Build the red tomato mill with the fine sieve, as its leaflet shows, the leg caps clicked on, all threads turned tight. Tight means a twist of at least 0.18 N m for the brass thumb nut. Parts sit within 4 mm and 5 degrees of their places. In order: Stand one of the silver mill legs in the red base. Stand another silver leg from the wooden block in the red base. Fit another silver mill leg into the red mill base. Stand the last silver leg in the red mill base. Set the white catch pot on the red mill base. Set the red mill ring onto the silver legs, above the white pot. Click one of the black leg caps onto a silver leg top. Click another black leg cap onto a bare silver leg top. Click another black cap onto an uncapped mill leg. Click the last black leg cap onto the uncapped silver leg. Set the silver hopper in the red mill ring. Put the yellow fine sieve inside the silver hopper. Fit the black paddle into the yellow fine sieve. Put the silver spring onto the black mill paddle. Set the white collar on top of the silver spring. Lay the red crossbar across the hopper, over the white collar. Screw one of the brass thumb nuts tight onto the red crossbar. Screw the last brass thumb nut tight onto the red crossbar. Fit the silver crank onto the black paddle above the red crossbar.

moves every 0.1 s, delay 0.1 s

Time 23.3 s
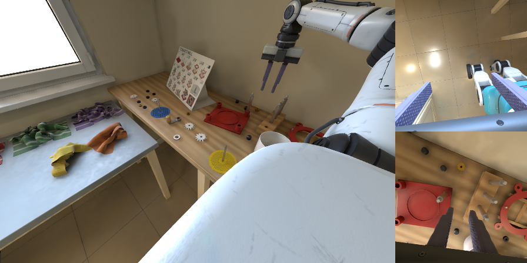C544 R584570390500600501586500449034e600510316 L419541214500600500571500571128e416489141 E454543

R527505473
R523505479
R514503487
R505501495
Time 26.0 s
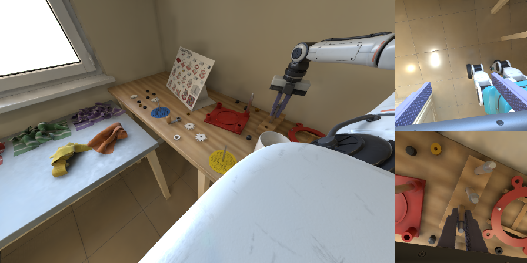C543 R594595380500600500587500451015e608513307 L419542214500600500571500571128e416489141 E454543

R500477500
R499477500
R494475499500495500500
R486475498500490500500
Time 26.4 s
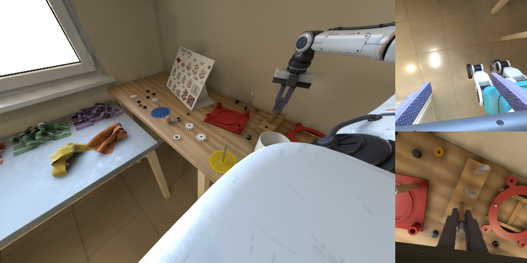C543 R593585380500600500587500452015e608511306 L419542214500600500571500571128e416489141 E454543

R470484495500487500500
R455495493500485500500
R448501492499484500500
R447503492499485500500
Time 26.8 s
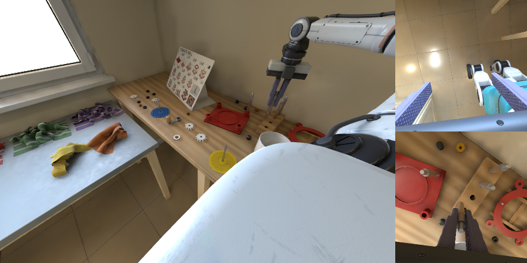C543 R578579378501600500596499471015e606511309 L419542214500600500571500571128e416489141 E454543

R450503492500486501500e492508515
R456502493500488501500
R465502494500490501500
R474502496500492501500
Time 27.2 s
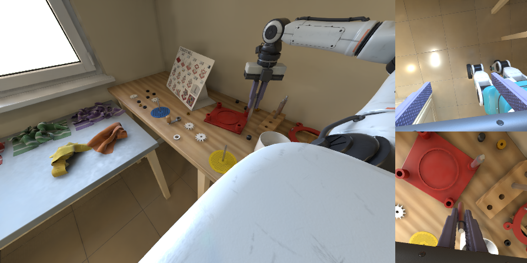C543 R558580375501600500600499491015e603516316 L419541214500600500571500571128e416489141 E454543

R486501498
hold
hold
R500499500
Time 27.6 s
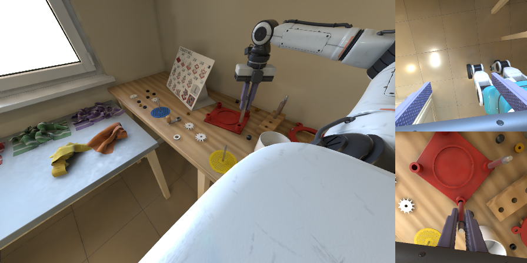C543 R552581374500600500600500496015e602518318 L419541214500600500571500571128e416489141 E454543

R500500500
R499506500
R499512500
R500511500
R500507500
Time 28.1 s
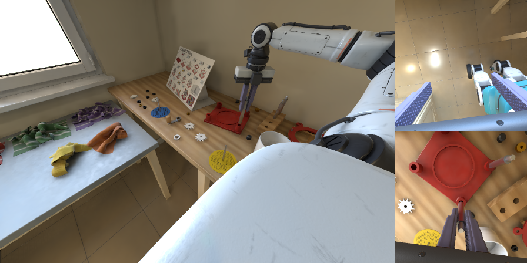C543 R552584374500600500600500496015e602518318 L419541214500600500571500571128e416489141 E454543

R500505500
R500505500
R500504500
R500503500
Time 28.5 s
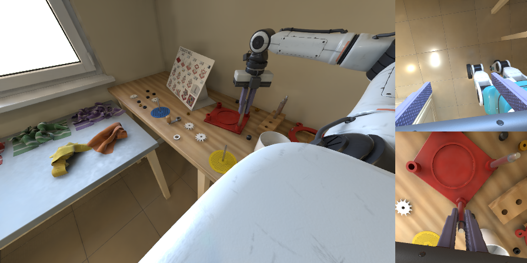C543 R552586374500600500600500496015e602518318 L419541214500600500571500571128e416489141 E454543

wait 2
R500500500
hold
R500501500
R500506500
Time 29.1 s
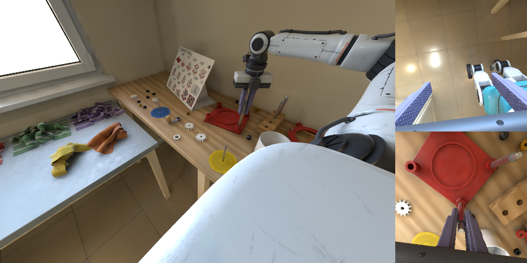C543 R552587374500600500600500496015e602518318 L419541214500600500571500571128e416489141 E454543

R500511500
R500512500
R500511500
R500508500
